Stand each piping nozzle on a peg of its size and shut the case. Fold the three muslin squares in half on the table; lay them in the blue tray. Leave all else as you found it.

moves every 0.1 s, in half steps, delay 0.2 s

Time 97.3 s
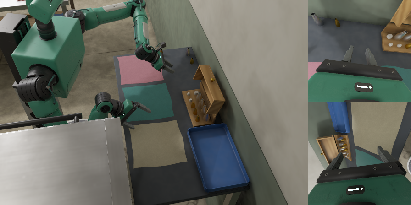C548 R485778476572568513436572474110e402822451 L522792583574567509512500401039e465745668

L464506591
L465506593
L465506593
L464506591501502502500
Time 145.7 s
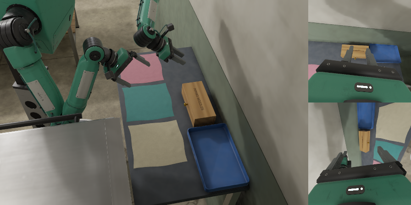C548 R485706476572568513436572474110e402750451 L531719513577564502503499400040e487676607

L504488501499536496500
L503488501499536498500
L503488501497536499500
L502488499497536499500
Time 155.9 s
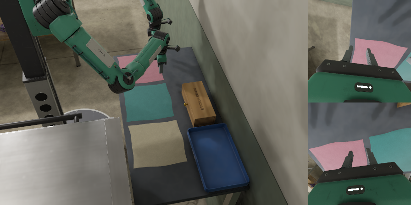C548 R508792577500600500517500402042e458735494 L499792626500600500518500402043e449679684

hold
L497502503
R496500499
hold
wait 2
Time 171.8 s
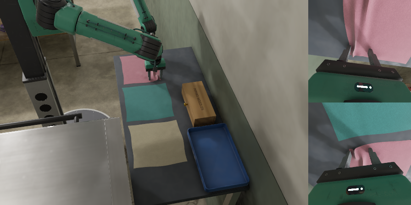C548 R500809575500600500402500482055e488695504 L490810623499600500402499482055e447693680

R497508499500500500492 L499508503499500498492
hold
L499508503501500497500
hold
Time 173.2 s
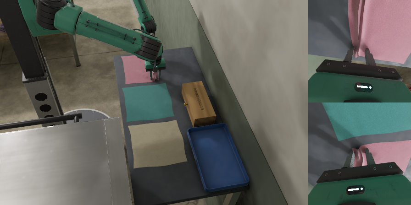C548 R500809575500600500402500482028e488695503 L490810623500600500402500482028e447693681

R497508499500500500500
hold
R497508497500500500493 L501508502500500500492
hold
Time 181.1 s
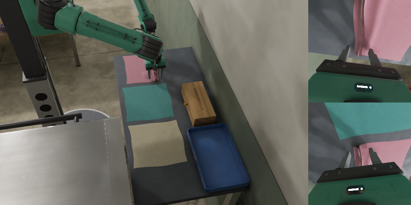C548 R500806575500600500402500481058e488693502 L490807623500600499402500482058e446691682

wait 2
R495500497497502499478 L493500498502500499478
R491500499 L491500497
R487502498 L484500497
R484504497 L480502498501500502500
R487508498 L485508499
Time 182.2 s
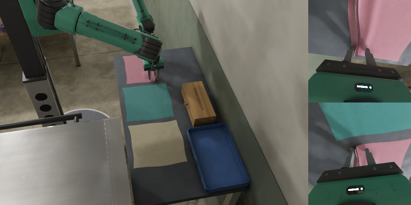C548 R498808575500600499402500482036e488694503 L488809623499600500402500482036e446692682

hold
hold
hold
L496502499
R497504499 L496504499
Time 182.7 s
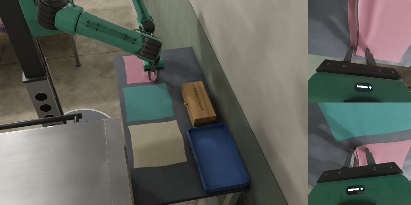C548 R498809575500600499402500482036e488694503 L488810623499600500402500482036e446693682

R496506499 L496504499
R496506499 L496506499
hold
R496506499
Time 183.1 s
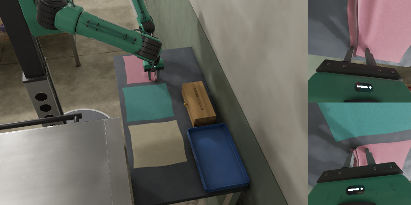C548 R498809575500600499402500482036e488695503 L488810623500600500402500482036e446693681

R496506499500502500507 L496506501500500500506
R500506500 L498506501
R502506499500500500507 L501506502500500500508
R504506501 L504506501
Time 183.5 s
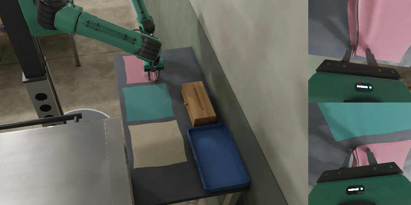C548 R499809575500600499401500483049e488695503 L488810623499600500402499482049e446693682

R504506501500500500507 L505504503502500499506
R506506500 L507504502
R506506500500500500507 L507504502499500498507
R509506501 L507504502
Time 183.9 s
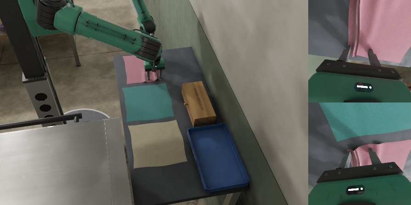C548 R500809575500600500402500483062e488695503 L489810623499600500402499482062e446693681

R509504501500500500507 L508506504500500500506
R508504499 L508506504
R508506499500500500507 L507504502501500497507
R508506499 L507504502
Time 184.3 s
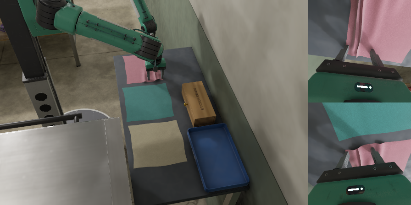C548 R501809576500600500402500483068e488695504 L490810623499600500402499482068e446694681

R506504500500500500508 L507504502502500499506
R508504499 L509504503
R508504499500500500507 L507506502499500498506
R506506500 L507504502
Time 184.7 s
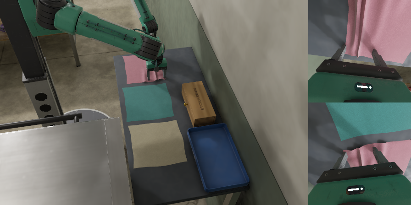C548 R503809576500600500402500482082e488695504 L492810624499600500402499482082e446694680

R506504500499500498507 L504504501501502497506
R508504499 L507504502
R506504500500500500506 L505504503502500499507
R506506500 L507504502
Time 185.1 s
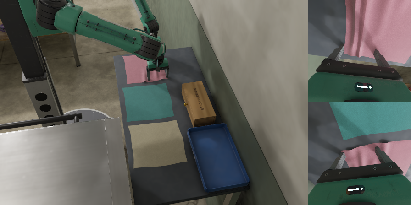C548 R505809576500600500402500482096e488695505 L494810624499600500402499483096e446694680

R506506500 L504504501
L504504501
R502504499
hold
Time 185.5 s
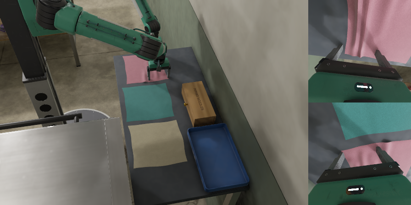C548 R506809576500600500402500482102e488695505 L495810624498600500402499482103e447695679

hold
R499500498 L501500502
R499494498500502500497 L500494500501500496497
R496484499 L496484499
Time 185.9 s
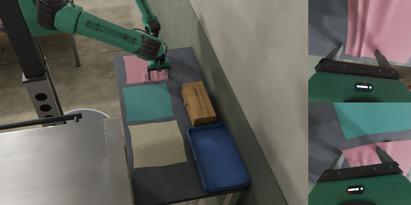C548 R506809576500600500402500482102e488695505 L495810624498600500402499482103e447694679

R487476498499500498482 L489476497499500496484
R471480495 L473480496499500496500
R456488495500500500482 L461490496501500497482
R446496496 L455498496
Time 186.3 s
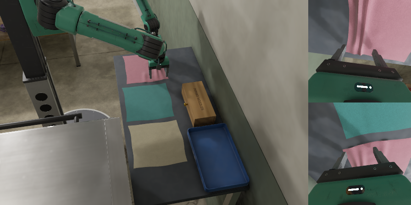C548 R502805576500600500401500483074e488692502 L492806624501600500402501482074e446691682

R446502494500500500487 L452502494500500500487e496506501
R450506495 L456504495e497508499
R459510496 L465508496e498512494
R473516496 L476516497
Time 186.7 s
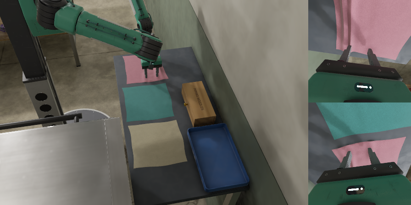C548 R492805575500600500401500483053e488693500 L483806623502600500402502482053e445690685

R487520498 L489520499
R495518497 L496518499
R497512499 L496512499
R497506499 L496506499
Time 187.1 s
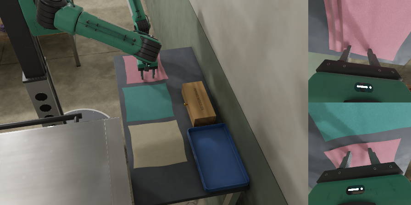C548 R490808575500600500401500483053e487695501 L482809623502600500402502482053e444692685

hold
hold
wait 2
R497504499 L496504499
R496506499 L496506499
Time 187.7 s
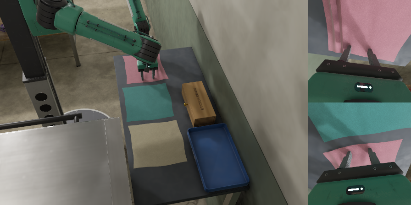C548 R490809575500600500401500483053e487696501 L482810622501600500402501482052e444693685

R496508499
R496508499500500500490 L496506499500500500491
hold
R496508499
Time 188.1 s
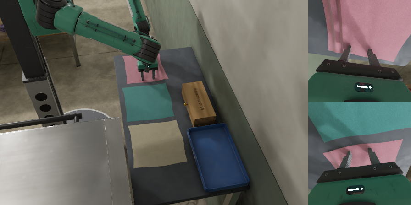C548 R490809575500600500401500483045e487696501 L481810622500600500402500482044e444693684

hold
R497508499500500500490 L501506502501500497491
R497508499500500500490
R497508499500500500492 L503506501499500498490
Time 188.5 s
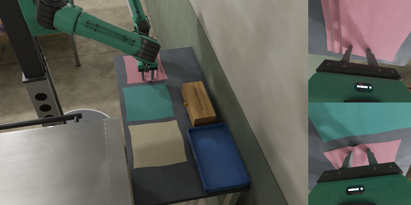C548 R490809575500600500401500483034e487696501 L481810622500600500402500482036e444693684

hold
hold
hold
R497508499500500500490 L501506502501500497490
hold
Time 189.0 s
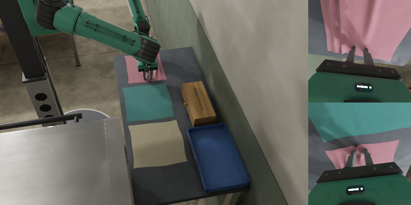C548 R490809575500600500401500483027e487696501 L481810622500600499402500482027e444693684

R496506499500500500491 L501506502501500497491
hold
R495508497
hold
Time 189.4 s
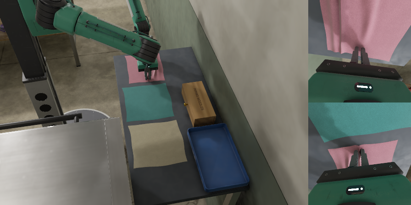C548 R490809575500600500401500483009e487696501 L481810622500600500402500482008e444693684

L501506502501500497495
hold
hold
L501506502499500498500
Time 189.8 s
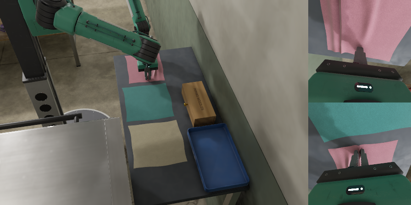C548 R490809575500600500401500483009e487696501 L481810622501600500402501482000e444693684

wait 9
R495510497
hold
R495508497 L500508500
hold
L501506502
hold
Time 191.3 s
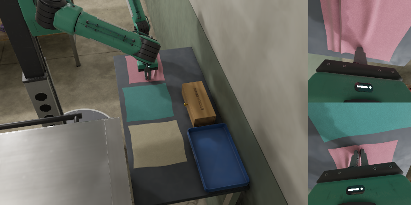C548 R490809575500600500401500483009e487696501 L481810622501600500402501482000e444693684

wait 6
R495510497
hold
R495508497
L500508500
hold
L501506502
hold
hold
hold
hold
hold
R495510497
hold
R495508497
hold
L500508500
hold
L501506502
hold
hold
R495510497
hold
R495508497
hold
hold
L501504502501500497507
L503500501502502499531
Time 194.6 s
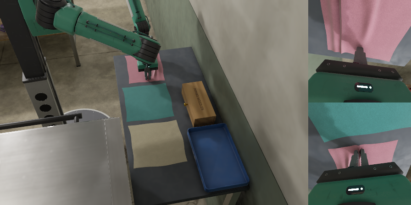C548 R490809575500600500401500483009e487696501 L481810622501600500402501482000e444693685

L504496501
L508494499500500500529
L511496501
L509502501
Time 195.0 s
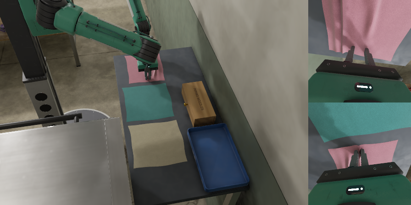C548 R490809575500600500401500483009e487696501 L483809623501600500402501483041e444693684

hold
L498502501
L498504501
L498506501
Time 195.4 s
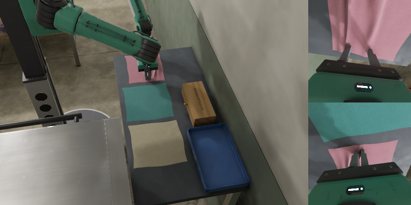C548 R490809575500600500401500483009e487696501 L485809623501600500402501482054e445693684

hold
hold
hold
L496506499
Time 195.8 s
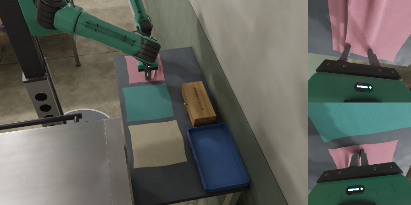C548 R490809575500600500401500483009e487696501 L485809623501600500402501482054e445693684

hold
L496508501
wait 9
R498500501500500500500
hold
R497502499500500500495
hold
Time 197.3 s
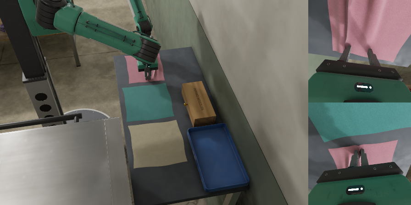C548 R490809575500600500401500483008e487696501 L485809623501600500402501482053e444693684

hold
hold
R497500499500500500500
hold
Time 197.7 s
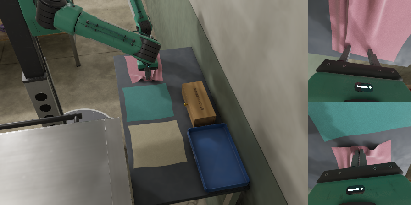C548 R490809575500600500401500483004e487696501 L485809623501600500402501482053e444693684

hold
hold
R496504499500500500510
R496504499500500500504
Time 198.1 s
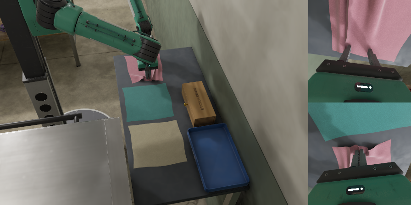C548 R490808575500600500401500483003e487696501 L485809623501600500402501482053e444693684

hold
R497502499
hold
hold
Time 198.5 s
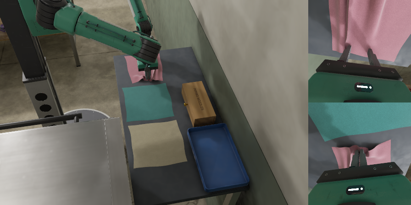C548 R490808575500600501401500483004e487696501 L485809623501600500402501482053e444693684

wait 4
R497502499
R497502497498500501500
hold
hold
R498502501499498498495
hold
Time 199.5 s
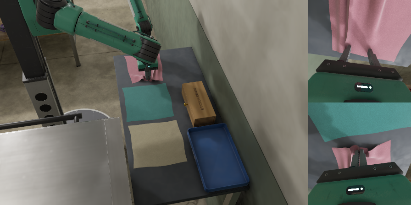C548 R490809575500600500401500483004e487696501 L485809623501600500402501482053e444693684

R496502499
hold
hold
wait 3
L497508503501500502493
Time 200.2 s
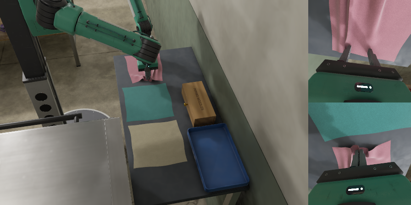C548 R490809575501600500402501482002e487696501 L485809623501600500402501482053e444693684

hold
hold
hold
L496506501502500499490
L496508501501500497490
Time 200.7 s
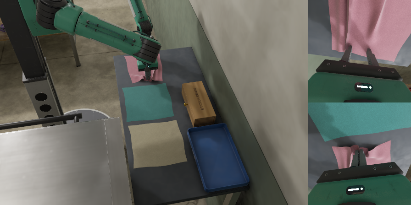C548 R490809575500600500402500482002e487696501 L485810623500600500402500482046e444694683

L499508503501500497500
hold
hold
hold
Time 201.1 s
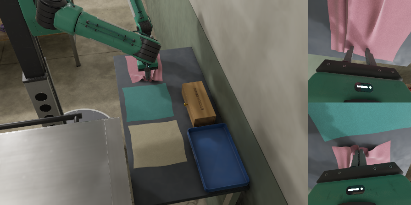C548 R490809575500600500402500482002e487696501 L484810623500600500402500483037e444694683

L499506503
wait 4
L501508502500500500500
hold
hold
L499506503
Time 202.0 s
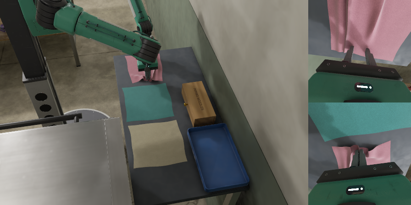C548 R490809575501600500402501482002e487696501 L484810623499600500402499483036e444694683

hold
hold
L499506503502500499492
L499508503
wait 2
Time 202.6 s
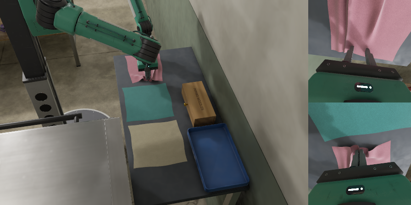C548 R490809575500600500402500482002e487696501 L485810623499600500402499483029e445694683

L498508501499500498490
hold
hold
L496508501502500499500
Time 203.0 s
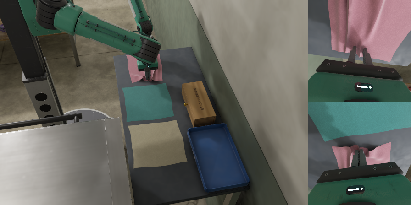C548 R490809575500600500402500482002e487696501 L485810623500600500402500483020e444694683

hold
hold
hold
R497500499 L496500499500500500500
hold
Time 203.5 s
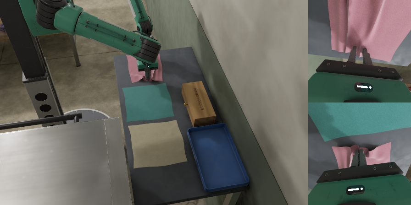C548 R490809575500600500402500482002e487696501 L485810623500600500402500483020e445694683

hold
hold
hold
L498502501500500500490
L498502501500500500490
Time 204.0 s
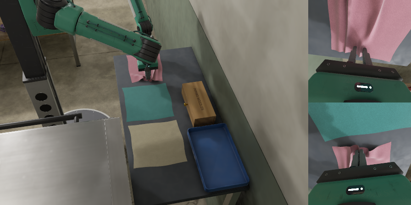C548 R490808575500600500402500482002e487696501 L484810623499600500402499483019e444694683

L496504499500500500493
L496504499
hold
L496504501502500499495
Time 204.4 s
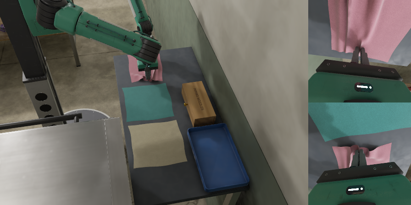C548 R490808575500600500402500482002e487696501 L485810623499600500402499483005e444694683

hold
L496504501500500500500
hold
hold
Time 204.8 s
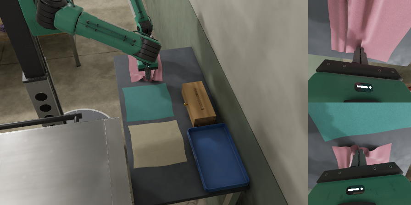C548 R490809575500600500402500482002e487696501 L485810623499600500402499483002e444694683

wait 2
R496498499 L496500501
R496492501 L496494501
R498486501500500500500 L498486501501500497500
R497478499 L496478499
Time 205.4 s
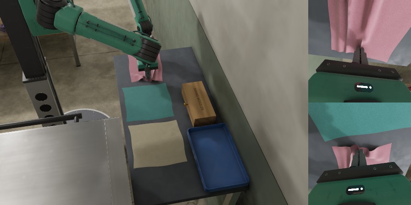C548 R490808575500600500402500482002e487695501 L485809623499600500402499483002e444693684

R497470499 L494470500502498499500
R499464498 L494464500
R502458499 L496458499
R502456499 L494454500
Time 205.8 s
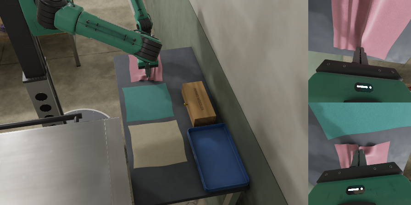C548 R490802575500600500402500482002e488691499 L484804623500600501402501482002e444689686

R502454499 L494454502e504478505
R503454501 L494454502e504474505
R502454499 L494454500e505476503
R504454499 L494454500e503480503
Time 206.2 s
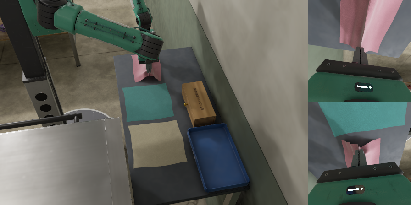C548 R492791575500600500402500482002e489685496 L484792623501600501402501482002e444682690

R504456499 L494454500e501482504
R502458499 L494456502e503482501
R502464499500500500500 L494464500
R500470500 L496470499
